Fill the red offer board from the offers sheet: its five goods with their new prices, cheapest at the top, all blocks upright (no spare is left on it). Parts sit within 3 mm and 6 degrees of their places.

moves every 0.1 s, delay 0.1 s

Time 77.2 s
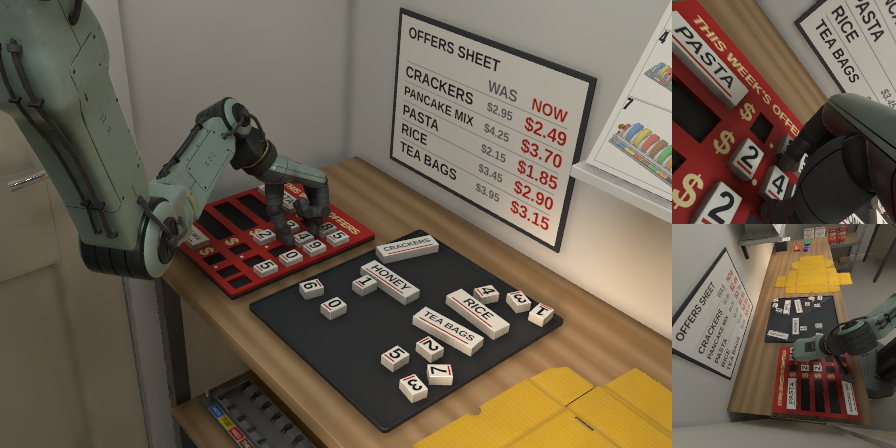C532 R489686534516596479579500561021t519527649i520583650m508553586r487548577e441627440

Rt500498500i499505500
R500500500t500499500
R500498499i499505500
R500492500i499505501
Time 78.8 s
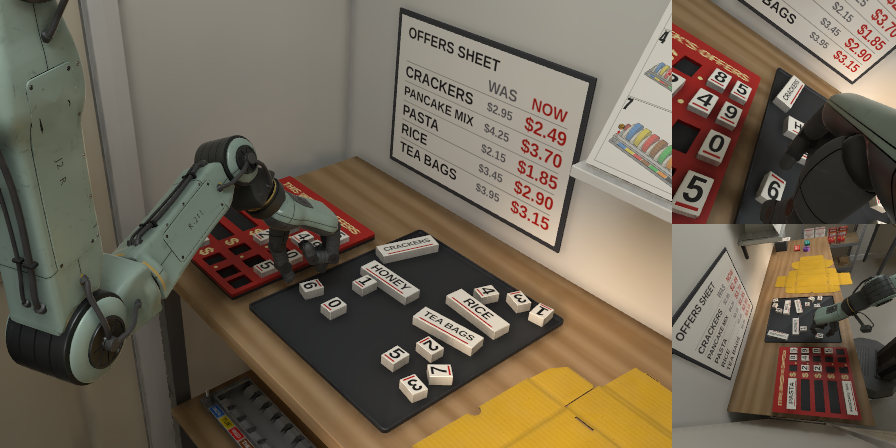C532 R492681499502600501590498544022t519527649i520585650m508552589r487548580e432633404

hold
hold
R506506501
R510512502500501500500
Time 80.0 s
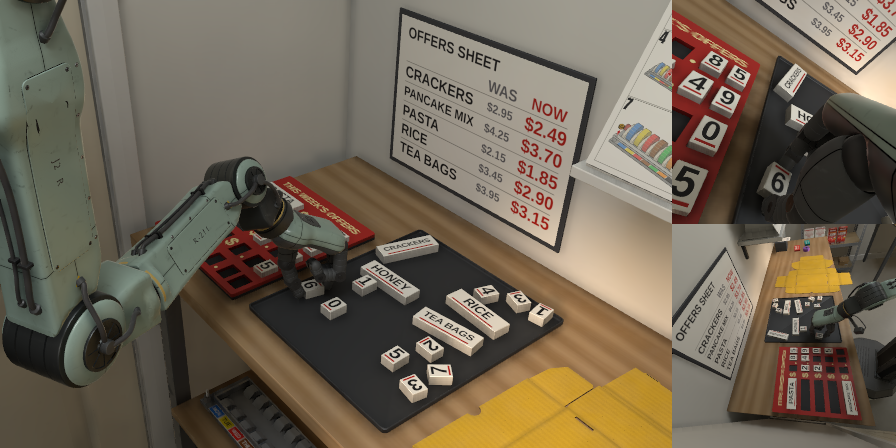C532 R495688498502600501590498543016t519532649i520582650m508552590r487548580e432633403

R500487500i500498500r500500497
R500484499
R501487498500504500500
R501493495500509500500
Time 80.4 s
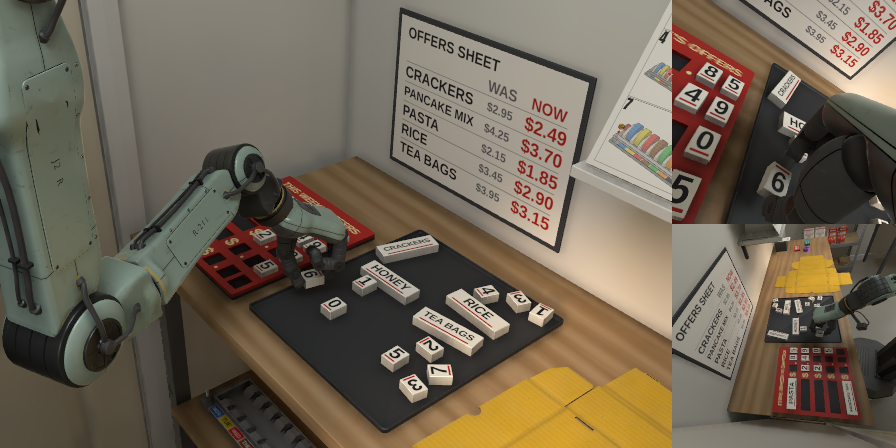C532 R495682498502600501591498542016t519532649i520582650m508552587r487548577e432633403

R501496491500516500500
R502497486500524500500
R503499483499531500500
R503500481499534500500
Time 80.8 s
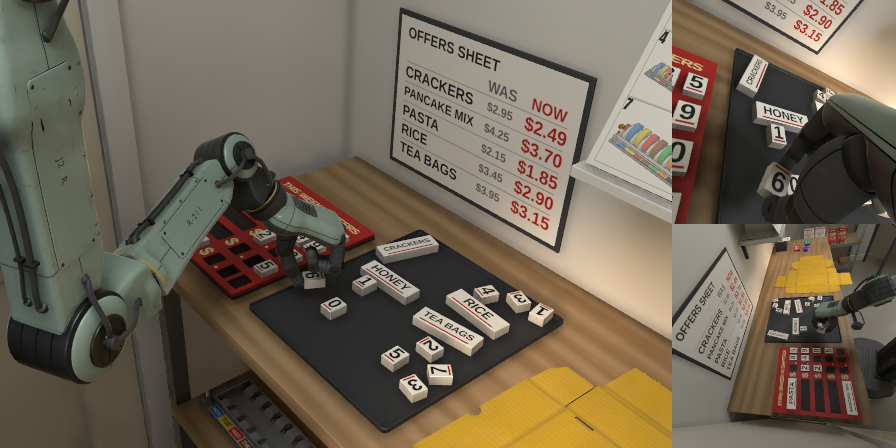C532 R495680493502600501599498514016t519532649i520582650m508552587r487548576e432633404

R503500480499535500500
R503501480499536500500
R503502482499533500500
R503503484499528501500
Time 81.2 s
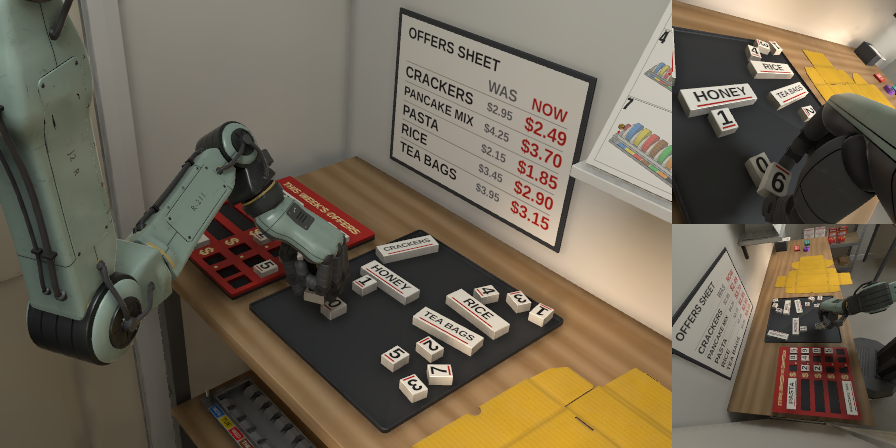C532 R496681484503600500592498461016t519532649i520582650m508552587r487548576e435633411

R502505488499520501500
R501506493499513500500
R500504496
R500501499499502500500
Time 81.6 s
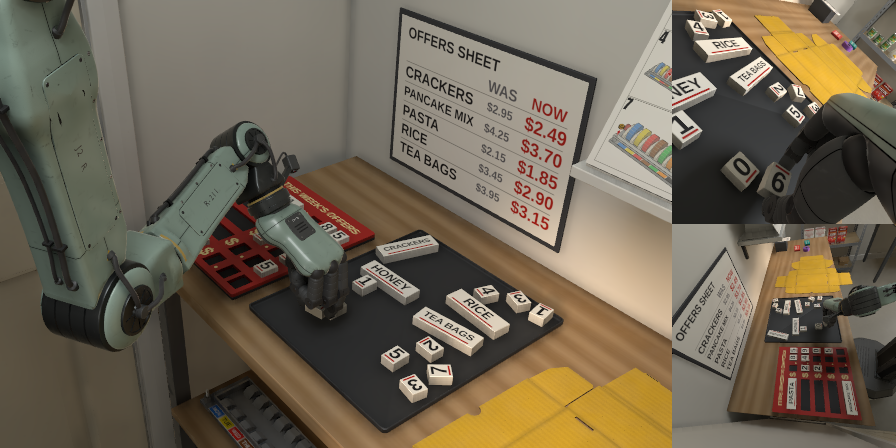C532 R497683480502600499578498438016t519532649i520582650m508552587r487548576e437633416

hold
hold
R500509500
R499517500500499499500
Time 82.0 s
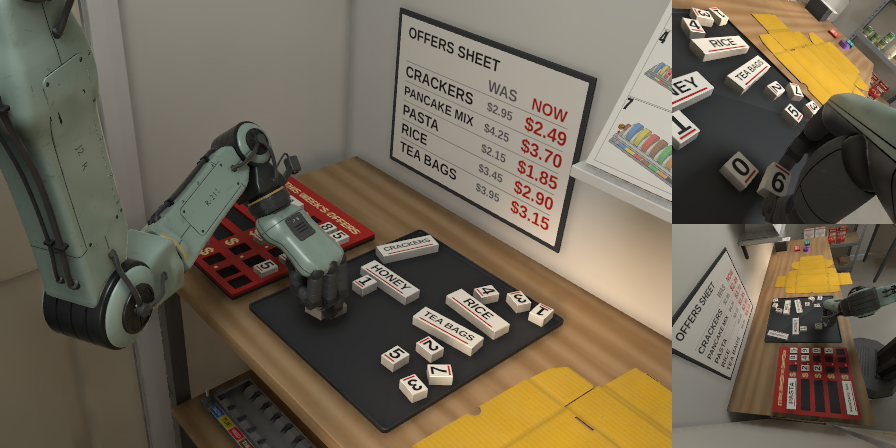C532 R497683480502600499578497437016t519532649i520582650m508552587r487548576e437633417

R499514500
R499507500500500499500t500501500m500500499
Ri500499500
R500501500t500499500i500501500m500500501
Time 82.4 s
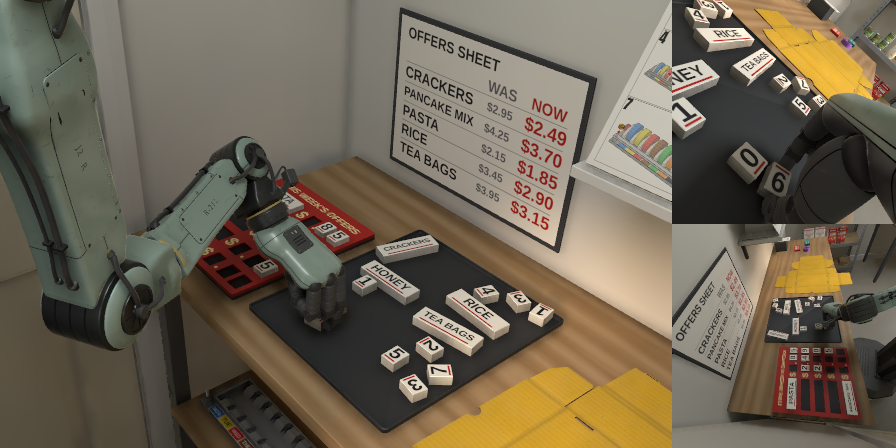C532 R496689480504600498578496437016t519532649i520582650m508552586r487548576e437633416

Rm500500501
Rt500499500i500501500
Rt500498500i499501500
Rt500496500i499503500
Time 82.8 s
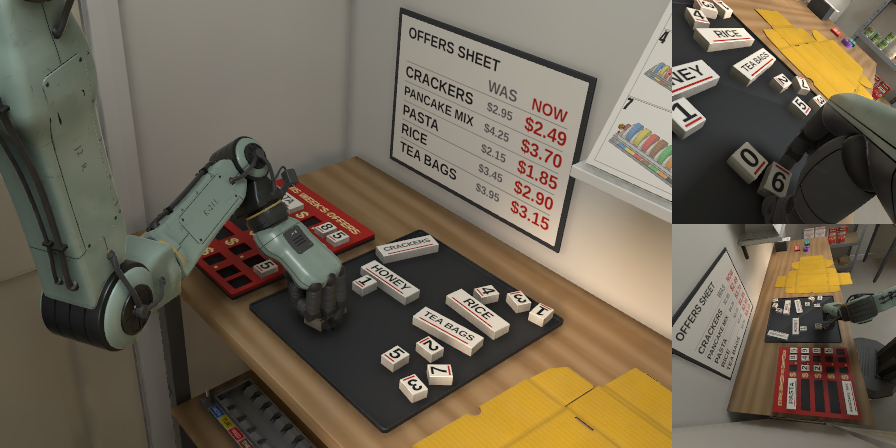C532 R496689480503600498578496437017t519531649i520584650m508552587r487548576e437633416

Rt500495500
Rt500495500
Rt500496501
R500499500t500496501i500499500
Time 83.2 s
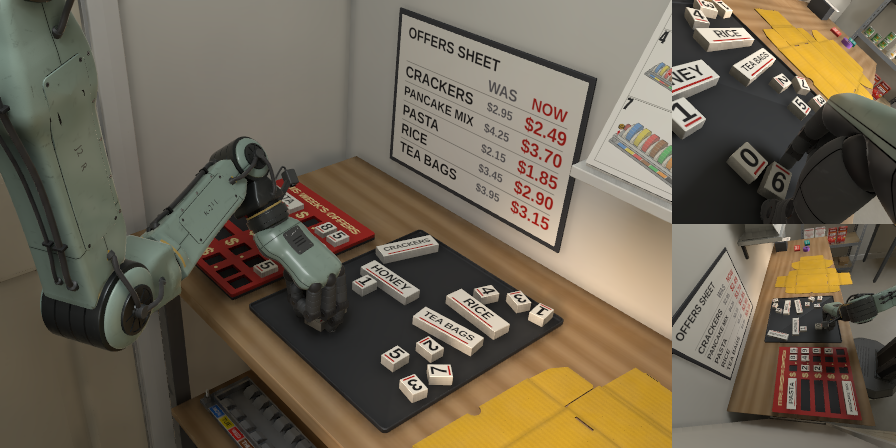C532 R496689479503600498578496437022t519528648i519586650m508552587r487548576e437633416

R500493500
R500486501500499500500t500499500
R501484502500495500500t500501500m500500501r500500502
R503486502500489500500m500500502
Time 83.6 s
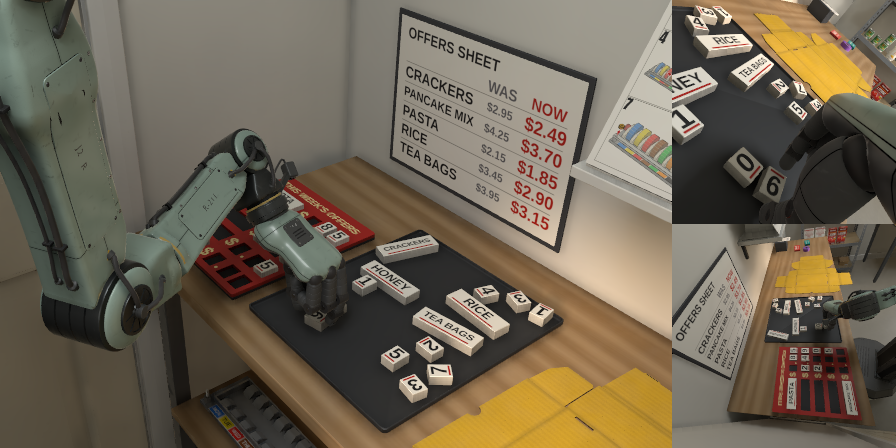C532 R497684480503600499579496439025t519525649i519586650m508552587r487548576e437633416

R505490503500480500500r500500503
R507494505500471500500
R507497506500465500500m500500501
R507499507501462500500
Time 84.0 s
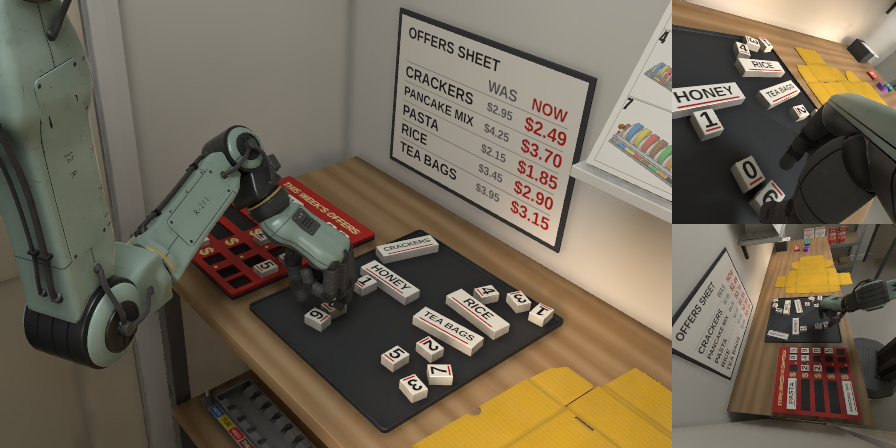C532 R499681482503600499595497470024t519526649i519586650m508552589r487548580e435633409

R507500506501464500500
R506500505501467499500
R506500504501470499500
R505500503501473500500
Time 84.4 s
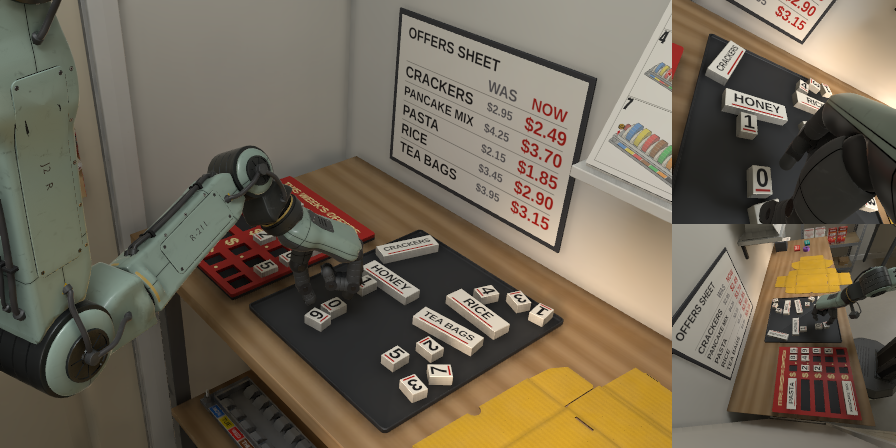C532 R502681484503600500597497524024t519526649i519586650m508552589r487548580e429633399

R504500503501474500500
R504499503501475500500
R504500503501476500500
R504500502501476500500
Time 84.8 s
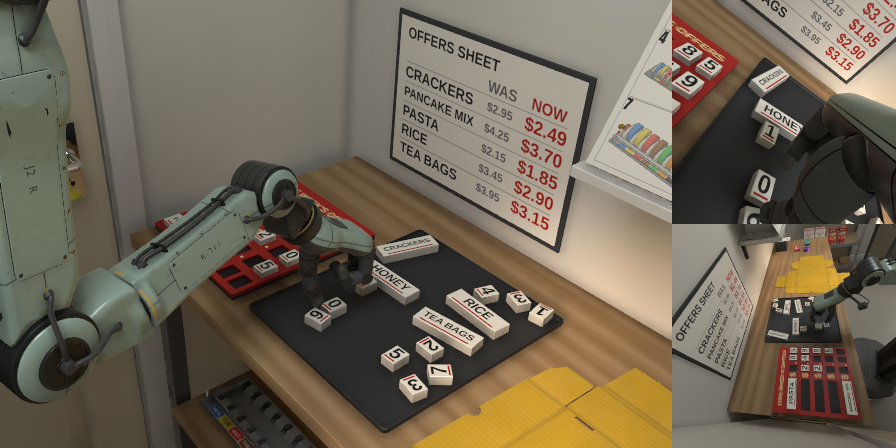C532 R504680485502600501580498560024t519526649i519586650m508552589r487548580e426633397

R504500502501476500500
R503500502501476500500
R503500501500475500500
R503500501500473500500
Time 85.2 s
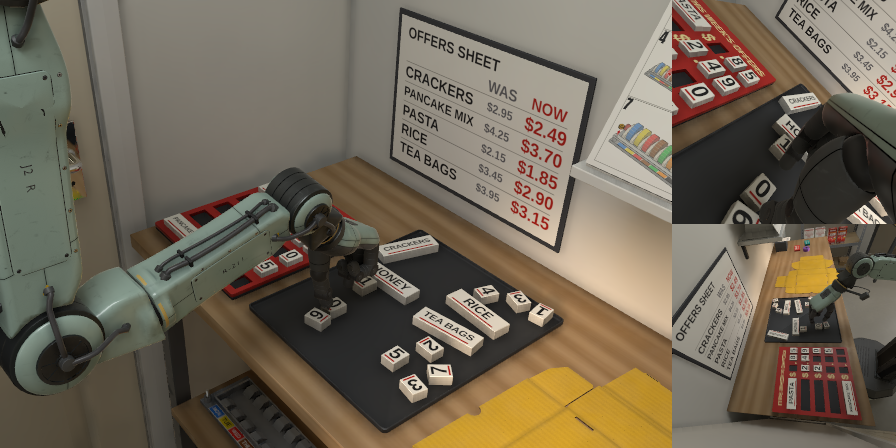C532 R505681486501600503553497585024t519526649i519586650m508552589r487548580e427633401

R502500501500472500500
R501500500499471501500
R501500499499472501500
R501500498500473500500
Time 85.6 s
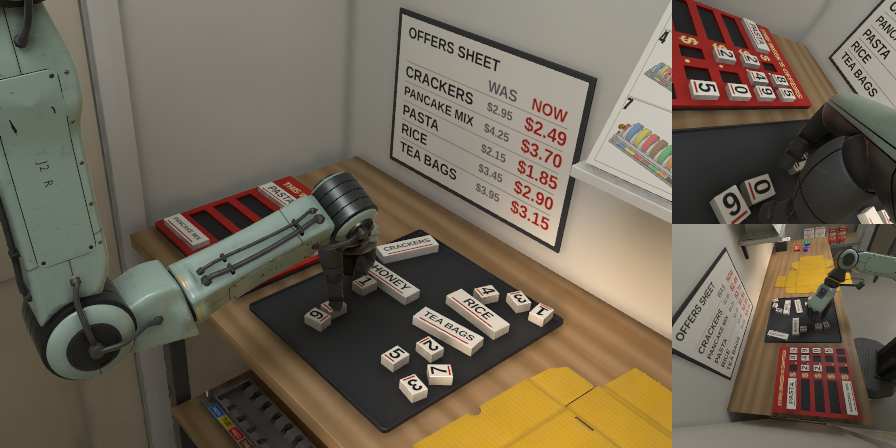C532 R506680487500600503512497599024t519526649i519586650m508552589r487548580e434633407

R499500497500474500500
R498500497499476501500
R498500496499477501500
R498500495499478500500
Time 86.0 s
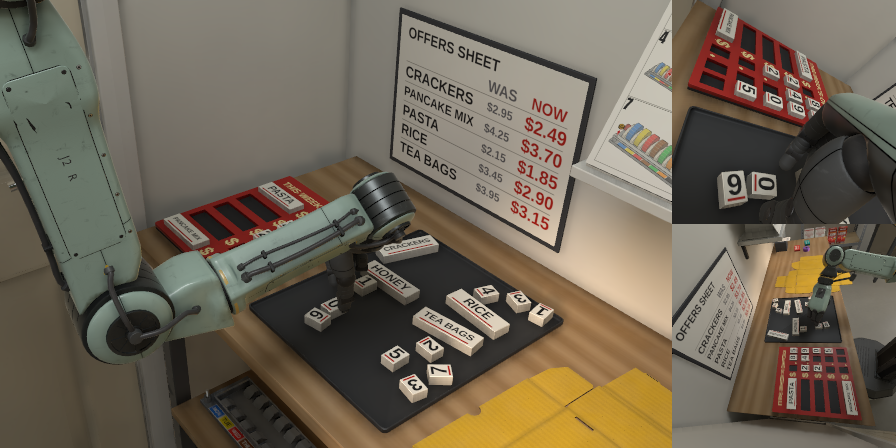C532 R505680485500600503473497596024t519526649i519586650m508552589r487548580e444633412

R497500495499479500500
R495500494499481501500
R495500494499482501500
R494500493499483500500
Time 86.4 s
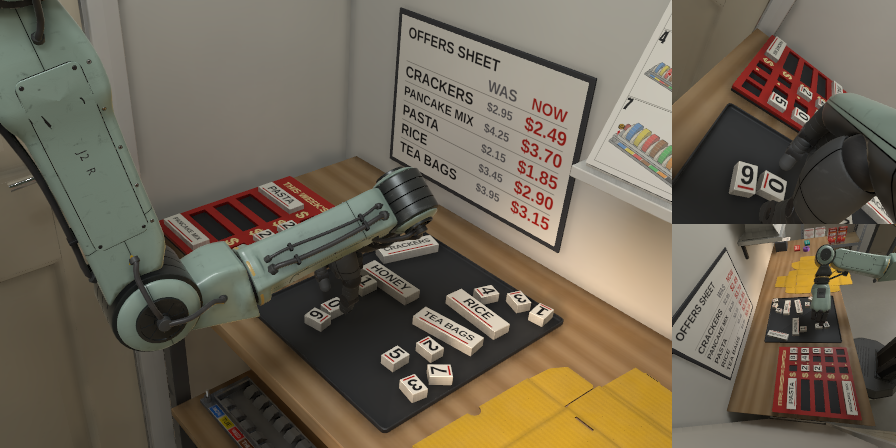C532 R503681483499600502444497583024t519526649i519586650m508552589r487548580e451631416

R494500492499484500500
R493501492499487500500
R494501492500489500500
R495502494500492500500
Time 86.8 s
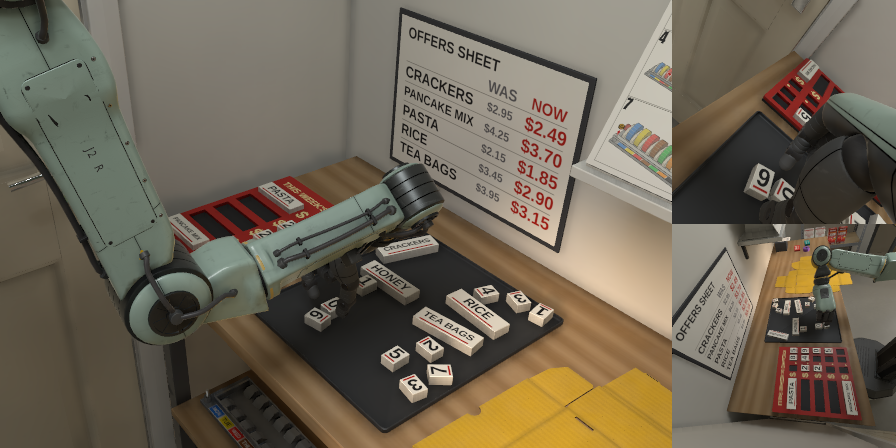C532 R501681480499600502427498568024t519526649i519586650m508552589r487548580e453631418

R497503496499495501500
R498503498
hold
R500500499500500500500
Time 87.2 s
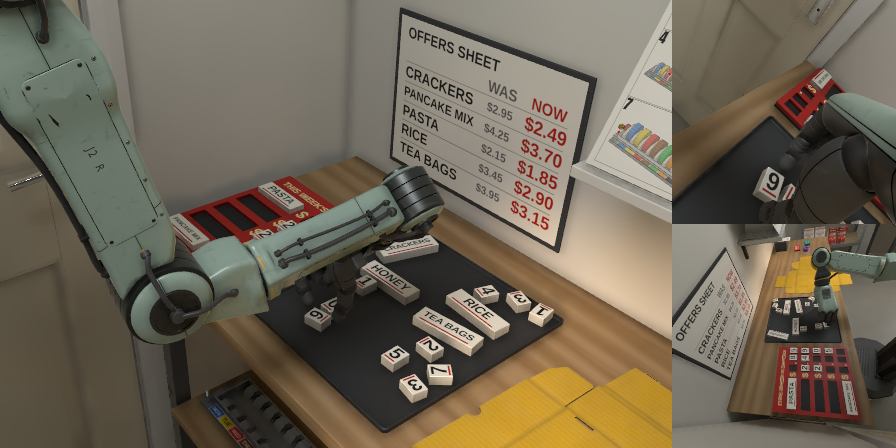C532 R499682478498600501422498563024t519526649i519586650m508552589r487548580e454631418

hold
R500500500
R497504503
R494510507
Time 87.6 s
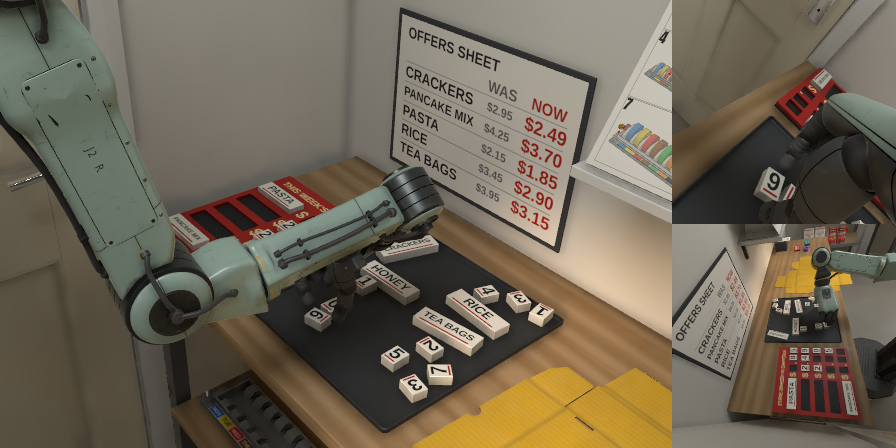C532 R499682478498600501422498563024t519526649i519586650m508552589r487548580e454631418

R495514506
R498515502t500503500i500498500
R500510500t501506500i501495500
R500504500t501507500i501494500
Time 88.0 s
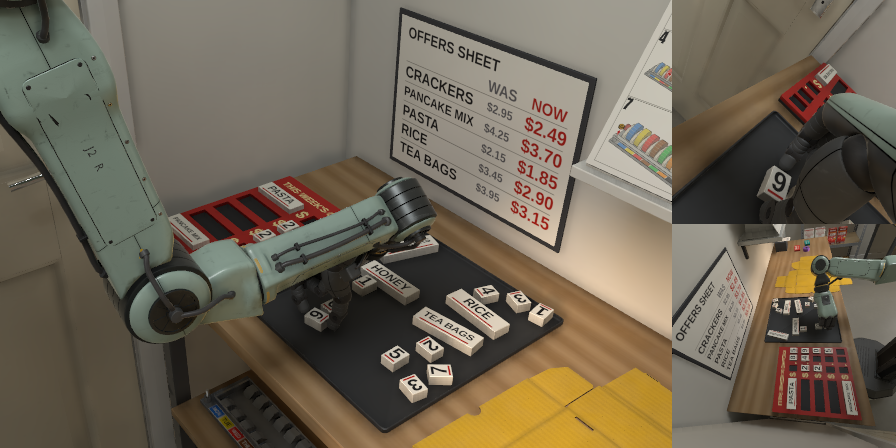C532 R497688480498600501422498563022t519527649i520585650m508552589r487548580e453631419

Rt500507500i501494500
R500499500500499499500t500503499i500497499
R500497500m500500498r500500498
R500493500500500500500
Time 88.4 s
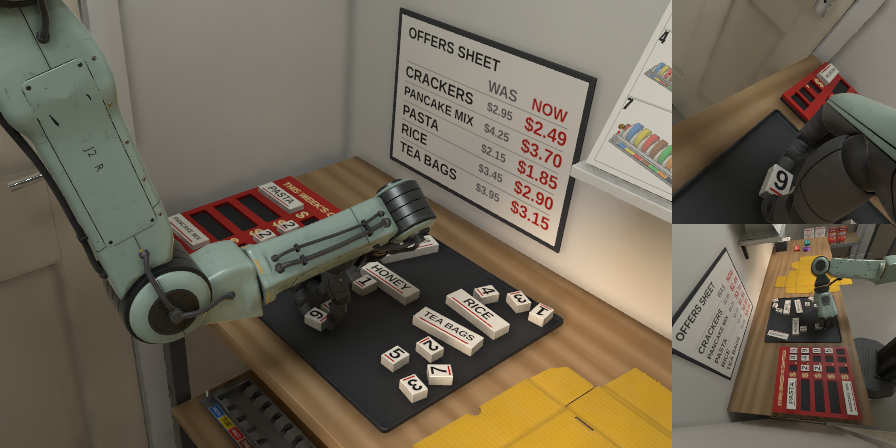C532 R498688480499600501422498562016t519531649i520581650m508552589r487548580e453631419

R500488500m500500497r500500497
R500484500
R499486502500503500500
R497490505500506500500
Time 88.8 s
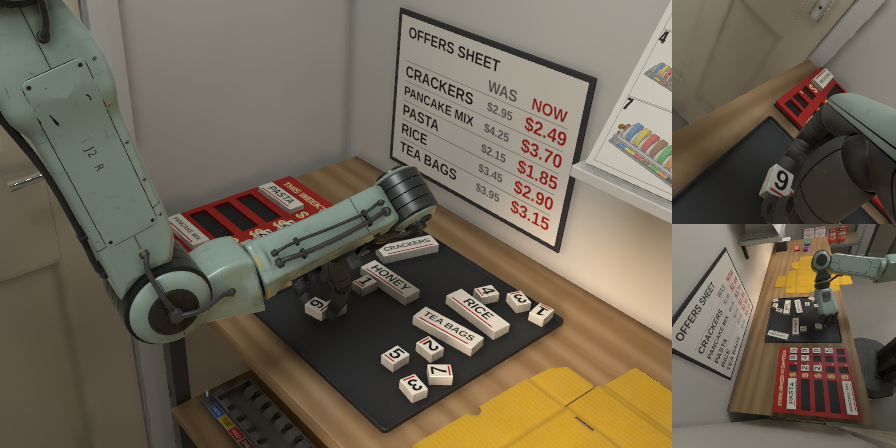C532 R498682480499600501422498563016t519531649i520581650m508552586r487548577e453631419

R494494511500513500500
R492497518500520500500
R490499523500526500500
R488500526501531500500
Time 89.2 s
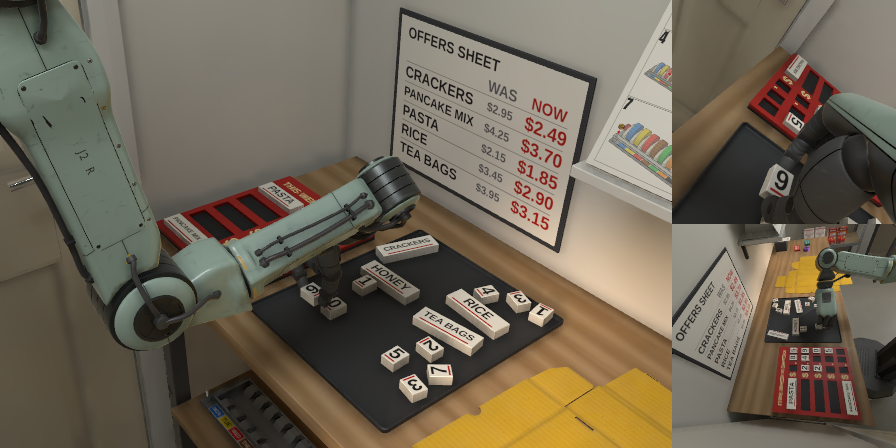C532 R495680486499600501440499580016t519531649i520581650m508552586r487548576e449632417

R487500527501532500500
R487499527501532500500
R488499526501530499500
R489500524501528499500
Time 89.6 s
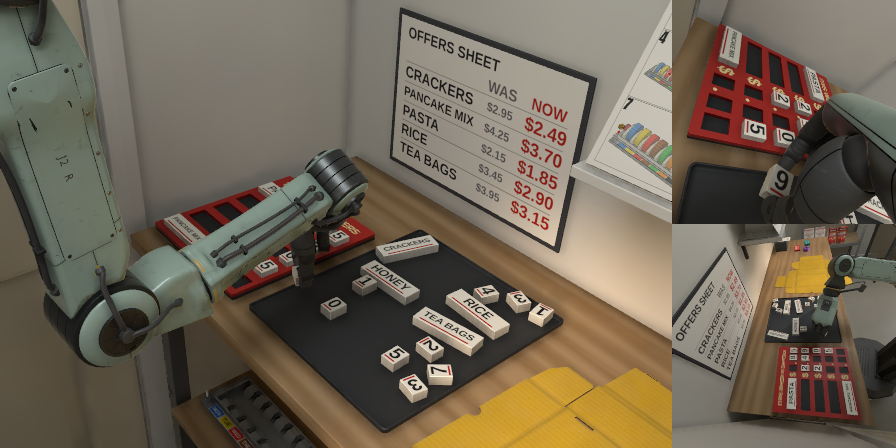C532 R490680499499600501484499599016t520531649i520581650m508552586r487548576e439633411

R490501523502527499500
R491500522502525499500
R490500520501523500500
R491500520500523500500
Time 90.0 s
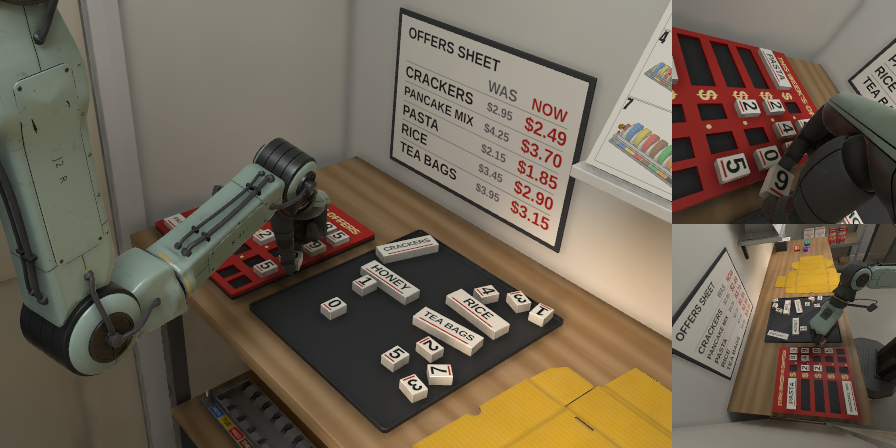C532 R486680509500600501524499597016t520531649i520581650m508552586r487548576e434633408

R491500520500523499500
R491500520501522499500
R491501520501522500500
R491501520501523500500
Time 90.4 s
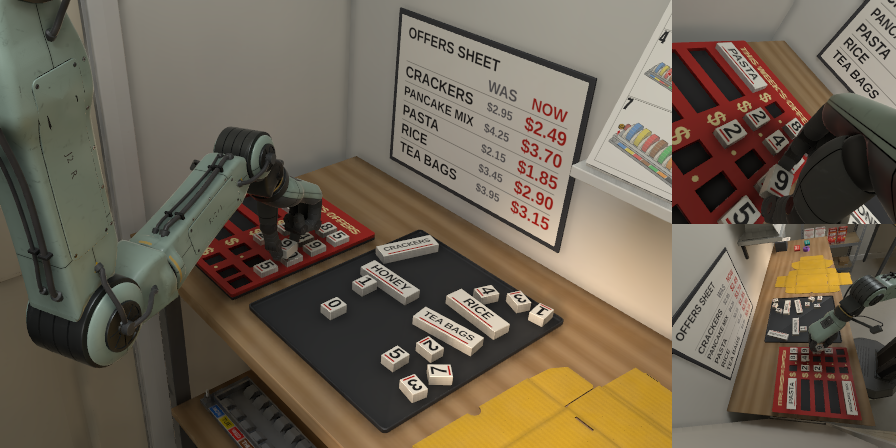C532 R483680518501600501556499583016t519531649i520581650m508552586r487548576e435633410

R491502519500522499500
R493504515500516499500
R496504509500510500500
R498502504
